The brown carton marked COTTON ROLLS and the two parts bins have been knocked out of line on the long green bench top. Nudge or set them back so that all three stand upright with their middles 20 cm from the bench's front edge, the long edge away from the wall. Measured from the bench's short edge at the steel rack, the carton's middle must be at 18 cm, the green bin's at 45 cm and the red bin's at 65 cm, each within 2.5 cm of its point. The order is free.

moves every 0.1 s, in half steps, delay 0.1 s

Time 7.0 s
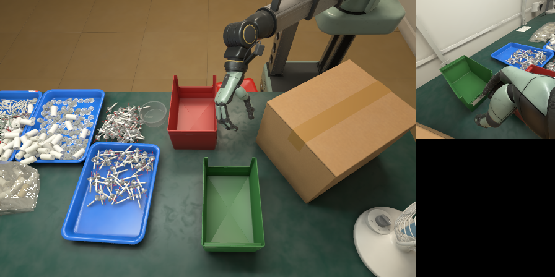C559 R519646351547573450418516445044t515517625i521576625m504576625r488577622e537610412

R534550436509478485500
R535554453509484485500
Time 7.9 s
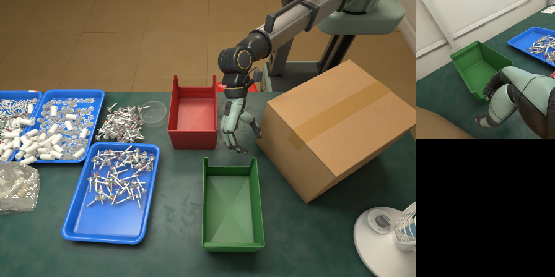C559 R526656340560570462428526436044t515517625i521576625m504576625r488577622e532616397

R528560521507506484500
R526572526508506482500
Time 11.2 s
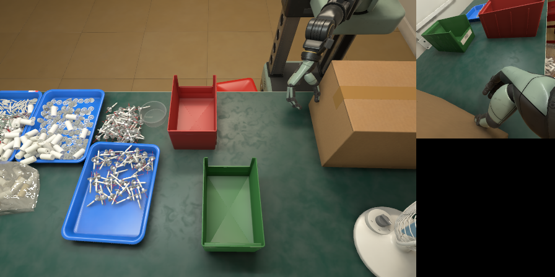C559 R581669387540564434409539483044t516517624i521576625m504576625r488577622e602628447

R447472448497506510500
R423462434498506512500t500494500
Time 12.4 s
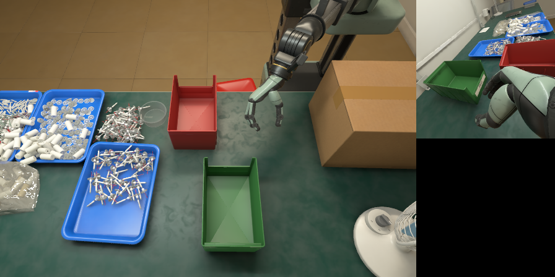C559 R536650351518567428402519493044t515517624i521576625m504576625r488577622e572616413

R390464411495510515500
R389470409496508517500
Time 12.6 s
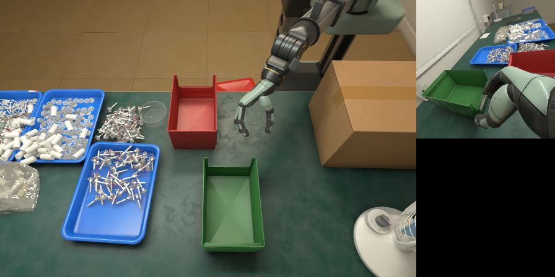C559 R527646343513567427401515495044t515517624i521576625m504576625r488577622e565613405

R389476409496508517500
R390482406498508516500
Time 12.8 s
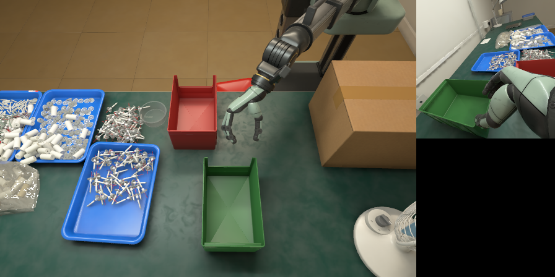C559 R517644336509567426401510497044t515517624i521576625m504576625r488577622e558612398

R391490408497508514500
R396498411496508512500
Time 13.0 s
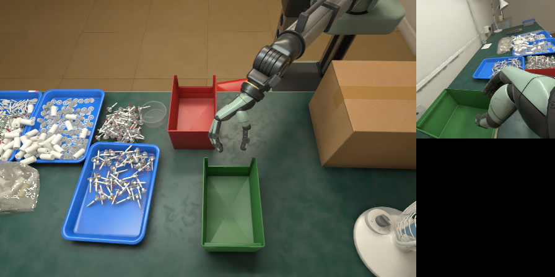C559 R508642328504566425400506500044t515517624i521576625m504576625r488577622e551612390

R410506422496508510500
R429510436495506509500
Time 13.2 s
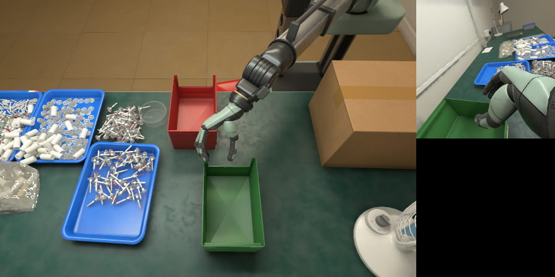C559 R499642321501566425400503502044t515517624i521576625m504576625r488577622e544612382

R456508460
hold
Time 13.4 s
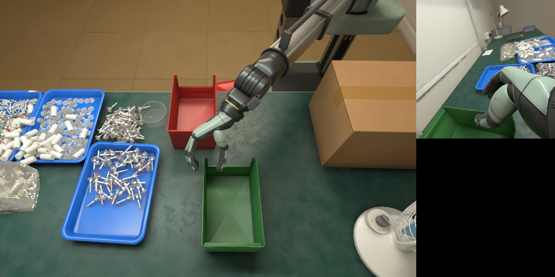C559 R493643316498565424400500503044t515517624i521576625m504576625r488577622e539614376

hold
hold
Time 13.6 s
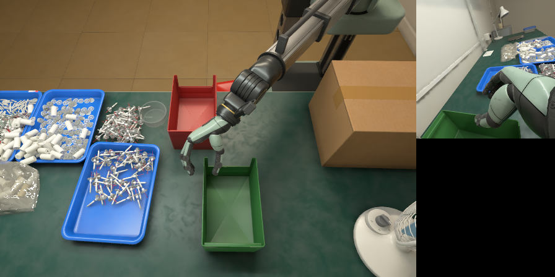C559 R492644314497565424400500503044t515517624i521576625m504576625r488577622e537615374

hold
R500498500
hold
R500496500
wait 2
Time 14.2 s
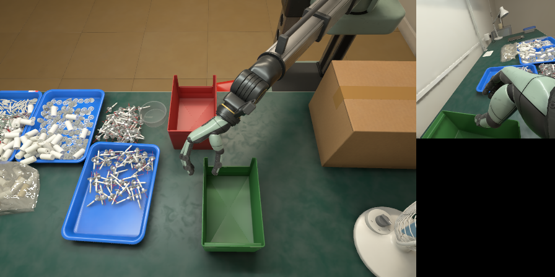C559 R492644314497564424400500504044t515517624i521576625m504576625r488577622e537615374

hold
R501514493t500501500i500499500m500498500r500498500
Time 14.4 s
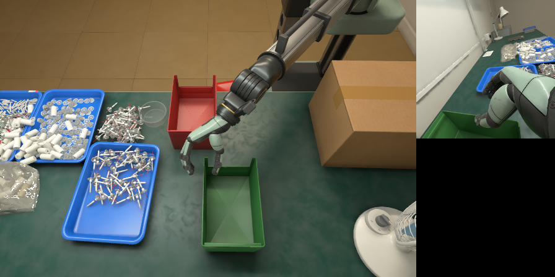C559 R492643314497564424400500504044t515517624i521576625m504576625r488577622e537615374

R501532487t500504500i500496500m500495500r500495500
R501554476m500495500r500495500
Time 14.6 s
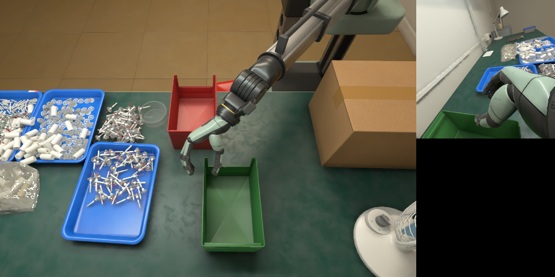C559 R492644314497564424400500504044t515517624i521576625m504576625r488577622e537615373

R499568472t500504500i500496500m500495500r500495500
R501570470t500504500i500496500m500495500r500495500
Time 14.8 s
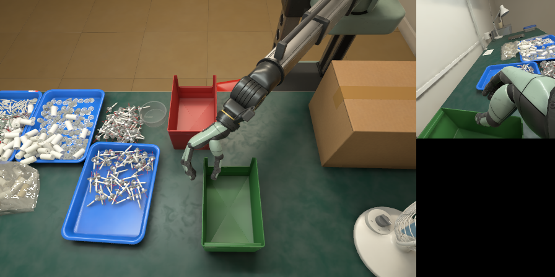C559 R492649312497564424400500504037t515520624i521573625m504572625r488572622e537619372

R499568472500498500500t500504500i500496500m500495500r500495500
R501556476t500504500i500496500m500495500r500495500
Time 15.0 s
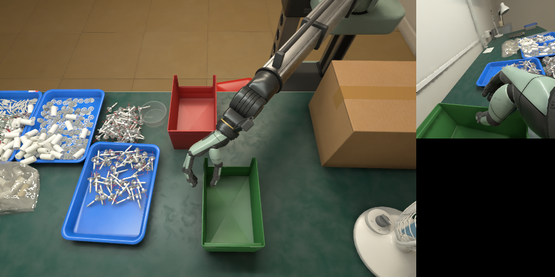C559 R491655310497564424400500504032t515522624i521570625m504569625r488569622e536624370

R501546482t500504500i500496500m500495500r500495500
R502528488t500504500i500496500m500495500r500495500
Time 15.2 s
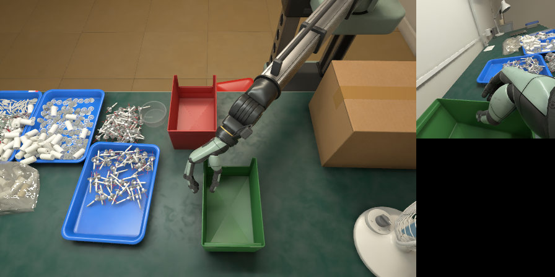C559 R491660308498564424400500503027t515524624i521568625m504565625r488566622e536629368

Rt500504500i500496500m500495500r500495500
Rt500504500i500496500m500495500r500495500
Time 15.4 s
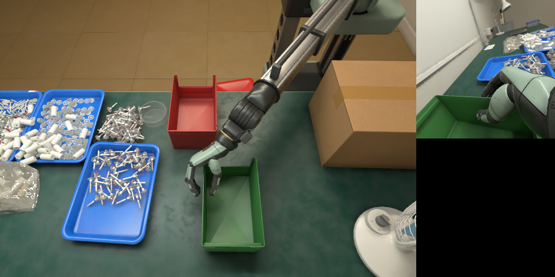C559 R492662307498564423400500503022t515527624i521565625m504562625r488563622e536631367

Rt500504500i500496500m500495500r500495500
Rt500504500i500496500m500495500r500495500
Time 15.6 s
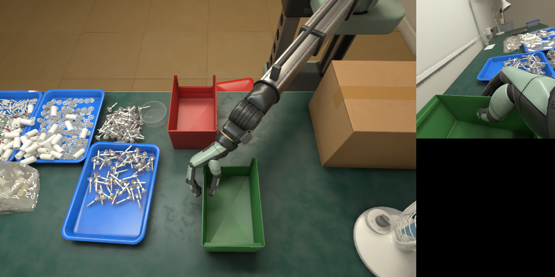C559 R492663306498564423400500503018t515528624i521564625m504560625r488561622e536632366

Rt500504500i500496500m500495500r500495500
Rt500504500i500496500m500495500r500494500
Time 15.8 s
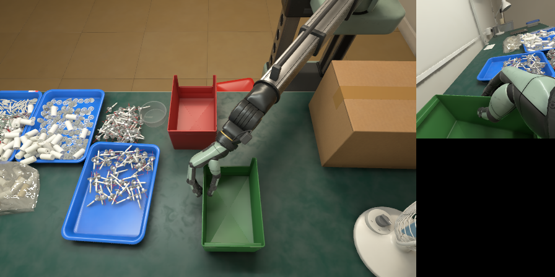C559 R492663306498564423400500503012t515531624i521560625m504556626r488557622e536632366

Rt500504500i500495500m500495500r500495500
Rt499505500i500495500m500499499
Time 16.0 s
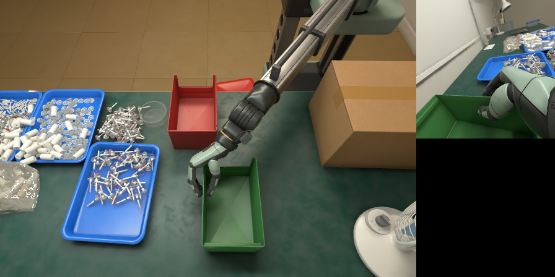C559 R492663307498564423400500503007t516534624i521558625m504554626r488554622e536632366

Rt499505500i500495500m500500499r500500499
Rt500505500i500495500r500500499
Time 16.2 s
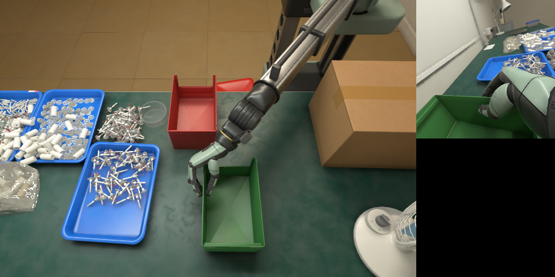C559 R491663307498564423400500503003t515536624i521555625m504554626r487553622e536632366

Rt500505500
Rt501506498i500496498m500497499r500498499
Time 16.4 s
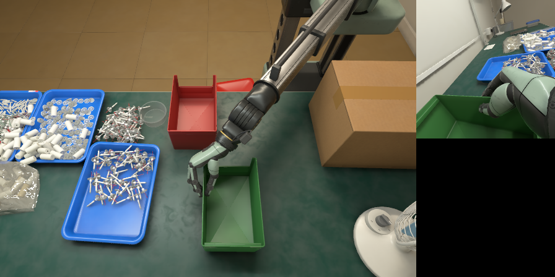C559 R491663307498564423400500503001t515538625i521554626m504554626r487554622e536632366

Rt502517493i499490495m500494497r501497499
Rt503527487i499484492m501491496r501495498
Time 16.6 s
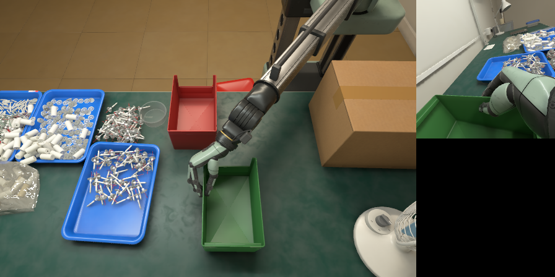C559 R491663307498564423400500503000t515539625i521553626m504554625r487553622e536632366

Rt504528486i498483492m501491495
Rt503528486i497483492m501490495
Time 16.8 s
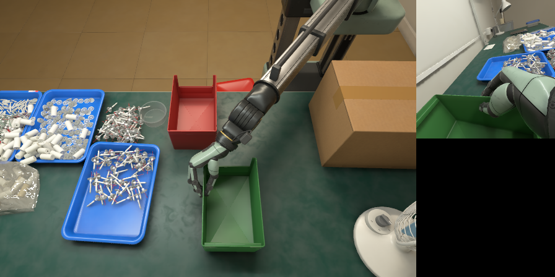C559 R492663306498564424400500503000t515540624i522553625m504553625r488553622e536632366

Rm500491496
Rt501530485m500492496
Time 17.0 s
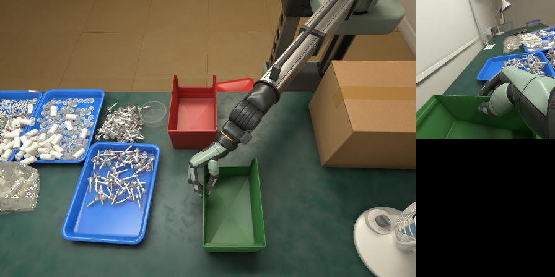C559 R492663306498564424400500503000t517539624i526551625m505552625r488552621e536632366

R506498504i494483492
R520498511500496500500
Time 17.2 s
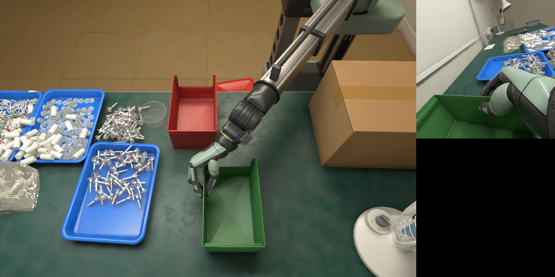C559 R492663306498564424400500503000t516540624i525552625m504552625r488552621e536632366

R537498522500494500500
R557498533500490500500
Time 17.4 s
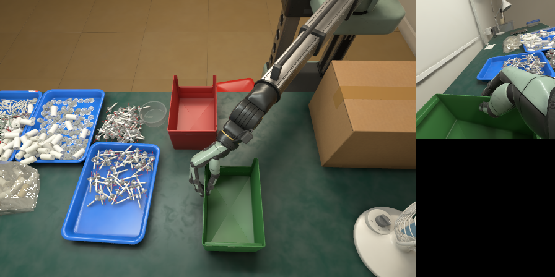C559 R493663307498564424400500502000t516540624i522553625m504552625r488552621e537632367

R572498544500486500500
R585498556500484500500
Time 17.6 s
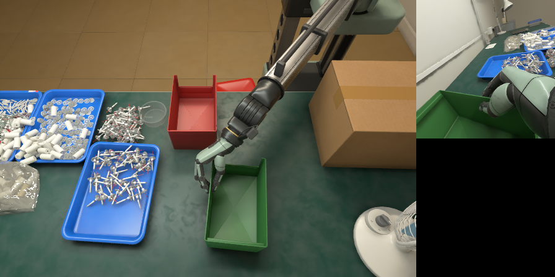C559 R498663310500564424400500499000t516540624i522553626m504552625r488551621e540632370

R589498565500482500500
R592498571500480500500
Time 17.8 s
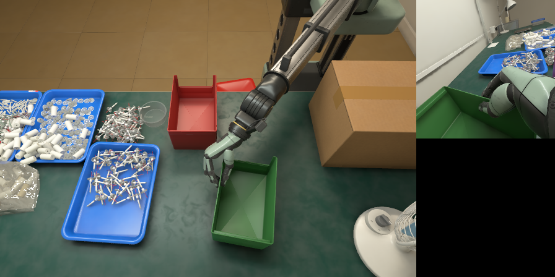C559 R505663315504564424400500495000t516540624i522553626m504551624r488549620e544632375

R587498577500480500500i497480490m500494497
R585498580502480499500
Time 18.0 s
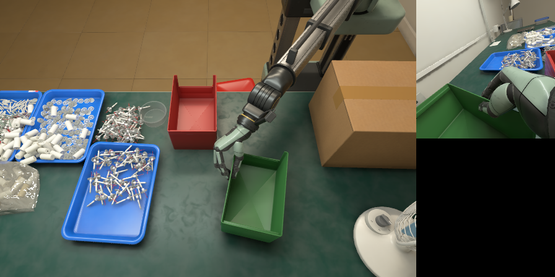C559 R510663319507564424400499491000t517540624i522554626m504551624r488549620e550632382

R580498586501480497500
R576496590501480497500
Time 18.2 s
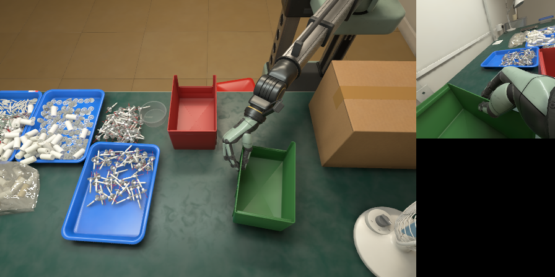C559 R519663327511564424401499485000t517540624i523554626m504550624r488549620e555632390

R571496594500482500500
R567496596500488500500
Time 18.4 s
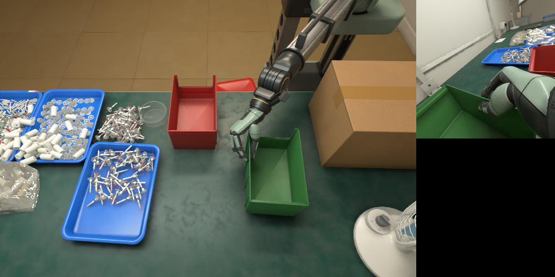C559 R526663335516564425402500479000t517540624i523553626m504550624r488549620e559632398

R564498599
R559498601
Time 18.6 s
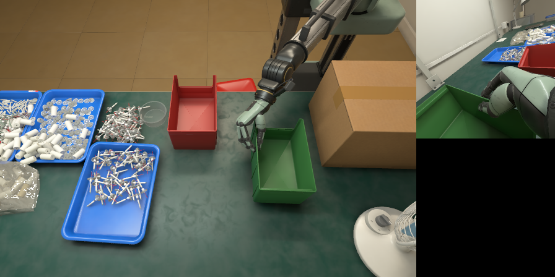C559 R531663342518564426403500476000t517540624i523553626m504550624r488549620e563632406

R553498604
R548498606
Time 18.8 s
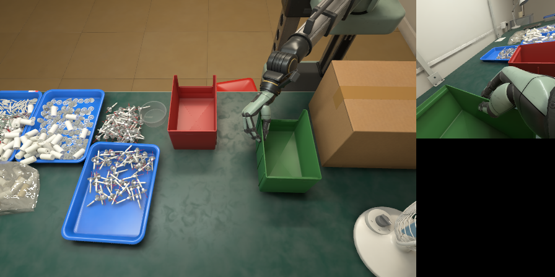C559 R536663351518564426403500476000t517540624i523553626m504550624r488549620e568632414

R541498600
R535498591
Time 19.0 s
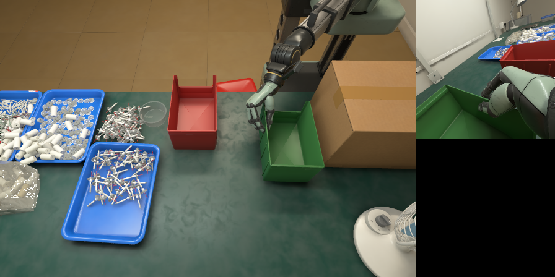C559 R540663360518564426403500476000t517540624i523553626m504550624r488549620e573632423

R526498574t500529485i496480490
R518500555
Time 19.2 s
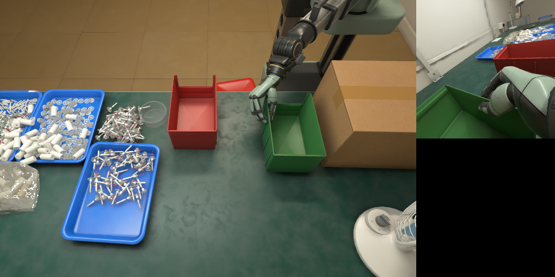C559 R543663367518564426403500476000t517540624i523553625m504550624r488549620e576632430

R511500537
hold
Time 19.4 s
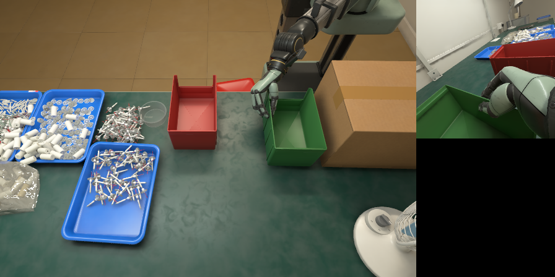C559 R544663372518564426403500476000t516540624i522553625m504550624r488549620e578631435

R501498508
hold
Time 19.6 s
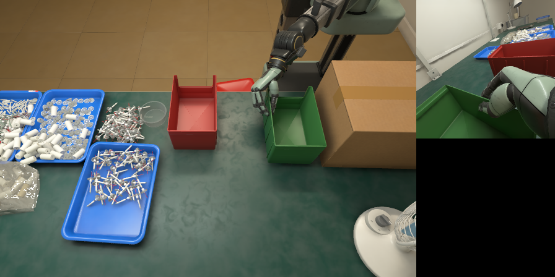C559 R545663373518564426403500476000t516540624i522553625m504550624r488549620e579632437

hold
Rt500517493i498489495m500497499
Rt500502500i500499500m500499500
Rt500499500i500501500m500501500r500501500
hold
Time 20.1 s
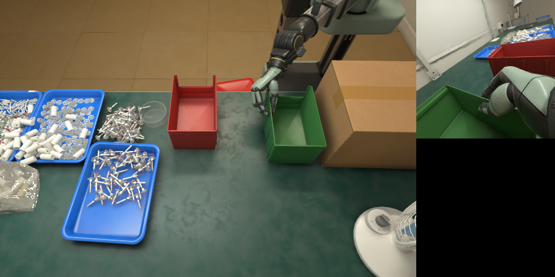C559 R545663373519564426403500476000t516538625i522554626m504551625r488549620e579631438

Rt500500499i500501499m500501499r500502500
Ri500501500m500501500r500502500
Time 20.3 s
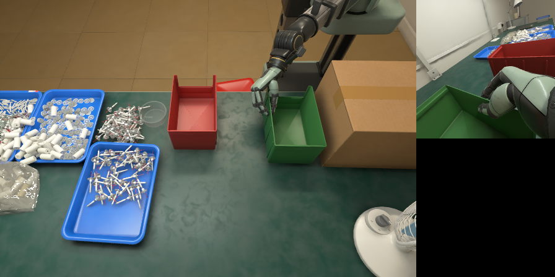C559 R545663373519564426403500476001t516537625i522555626m504552625r488549620e579631438

Rt500496500i500504500m500504500r500505500
Rt499492500i500509500m500510501r500509501
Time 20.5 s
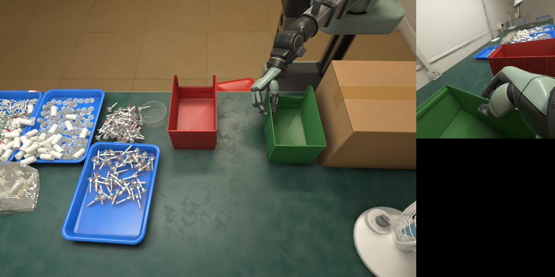C559 R545663373519564426403500476002t516537624i522556626m504552624r488551620e579631438

Rt499489500i499511500m500512501r499514502
Rt499489500i499511500m500513501r500511501
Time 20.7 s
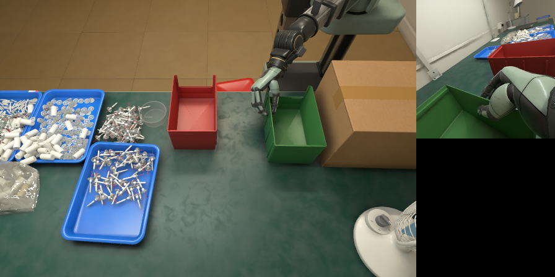C559 R545663373519564426403500476013t516532624i522561625m504558625r488557620e579631438

Rt500489500i499510500m500513500r500513501
Rt500490500i500510500m500512500r500513500
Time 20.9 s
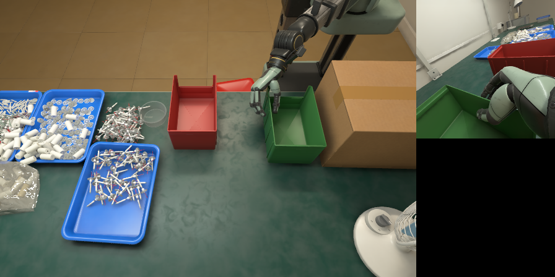C559 R545663373519564426403500476027t515525624i521568626m504566625r488565621e579631438

Rt500494500
hold
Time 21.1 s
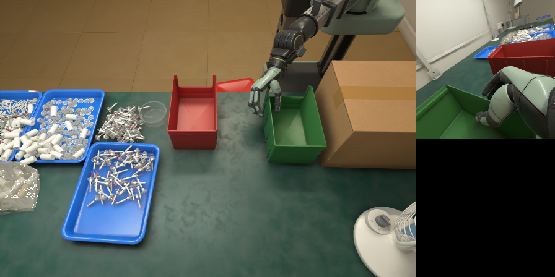C559 R545663373519564426403500476037t515520624i521573625m504573625r488571622e579631438

Ri500501500
hold
hold
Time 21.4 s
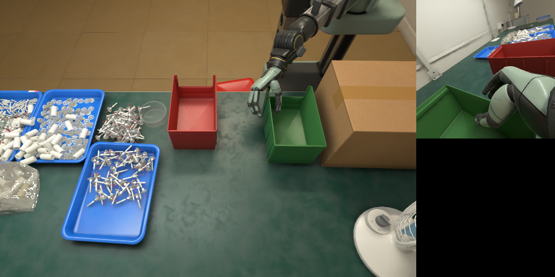C559 R545663373519564426403500476044t515518624i521576626m504576625r488576621e579631438

R500498500
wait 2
R501490502
R501472508499504498500
